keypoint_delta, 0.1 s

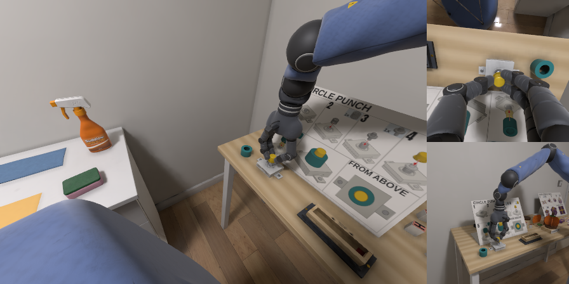R 217 396 408, 0 100 0, -53 0 85, 11, tips 0 -18 176, 15 14 178, -15 16 178. Base. Camera 1286, 0 63 78, 100 0 0

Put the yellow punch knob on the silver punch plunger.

R500503501494499508506499490t500501500i500500500m500500500 B500500500
